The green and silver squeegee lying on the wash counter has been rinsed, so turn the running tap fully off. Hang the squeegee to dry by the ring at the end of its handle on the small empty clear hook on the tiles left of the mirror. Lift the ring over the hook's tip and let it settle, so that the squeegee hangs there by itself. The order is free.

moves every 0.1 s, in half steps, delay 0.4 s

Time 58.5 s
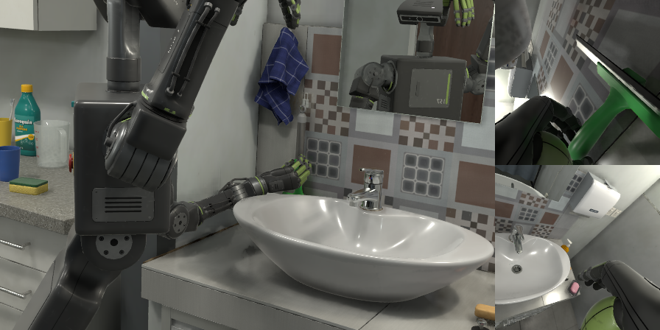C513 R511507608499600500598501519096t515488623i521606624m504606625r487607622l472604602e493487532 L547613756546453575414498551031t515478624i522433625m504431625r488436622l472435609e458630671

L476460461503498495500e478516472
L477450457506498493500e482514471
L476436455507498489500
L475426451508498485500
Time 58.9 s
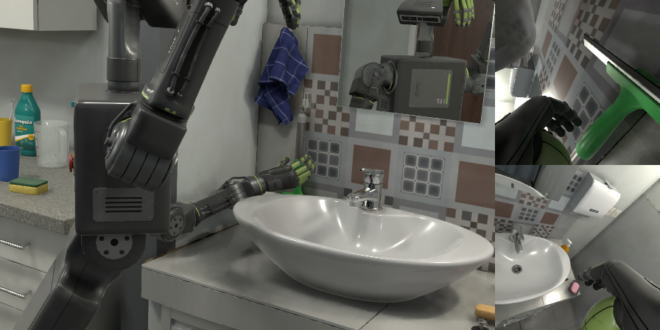C513 R511507608499600500598501519096t515488623i521606624m504606625r487607622l472604602e493487532 L545610753546453576414498551060t515491625i522416625m504416625r488416622l473416610e455631670

L477426451510496484500
L480432456510496486500
L485450468506498491500
L491468479503500495500
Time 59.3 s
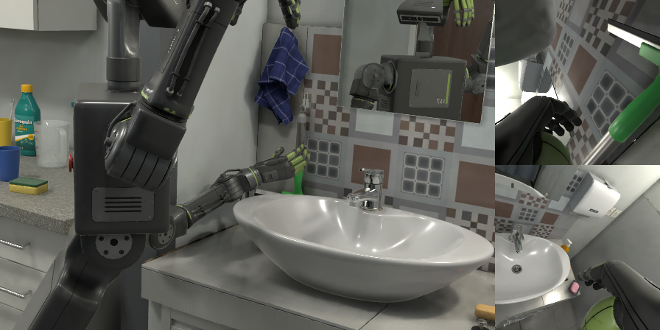C513 R511507608499600500598501519096t515488623i521606624m504606625r487607622l472604602e493487532 L541600744542449575413501550060t515491625i522416625m504415625r487415622l473413609e450635664

L495484488503500497500
L497494495
hold
hold
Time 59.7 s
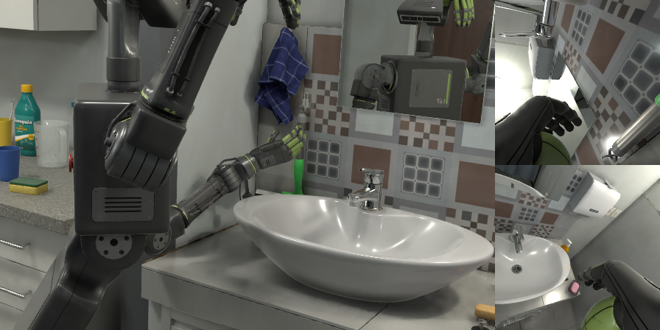C513 R511507608499600500598501519096t515488623i521606624m504606625r487607622l472604602e493487532 L536586735535441573412506548060t515491625i522416625m504415625r487415622l473413609e448636659

hold
hold
hold
hold
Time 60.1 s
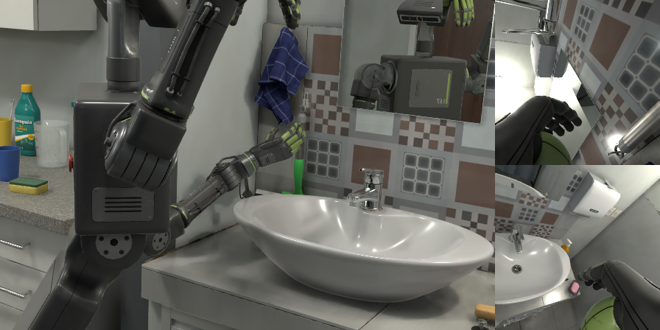C513 R511507608499600500598501519096t515488623i521606624m504606625r487607622l472604602e493487532 L536584734535440572413507548060t515491625i522416625m504415625r487415622l473413609e448636658

hold
hold
hold
hold
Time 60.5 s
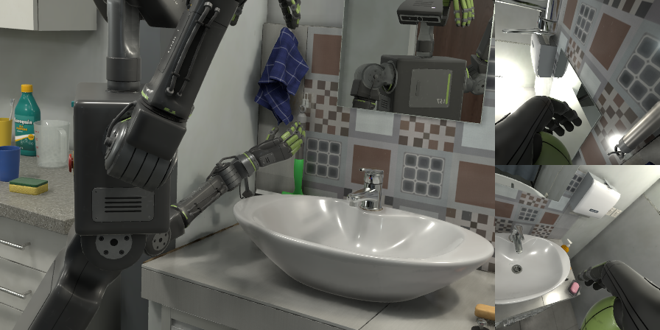C513 R511507608499600500598501519096t515488623i521606624m504606625r487607622l472604602e493487532 L536584734535440572413507548060t515491625i522416625m504415625r487415622l473413609e448636658

hold
hold
hold
hold
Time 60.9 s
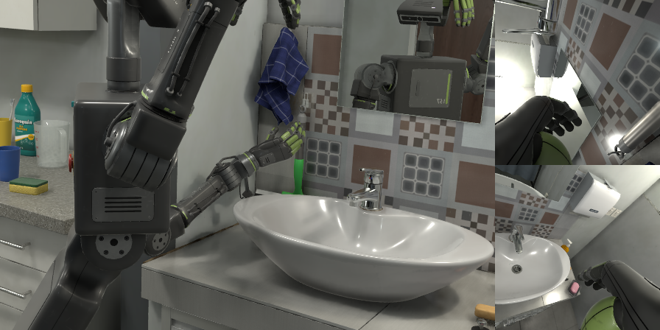C513 R511507608499600500598501519096t515488623i521606624m504606625r487607622l472604602e493487532 L536584734535440572413507548060t515491625i522416625m504415625r487415622l473413609e448636658

done
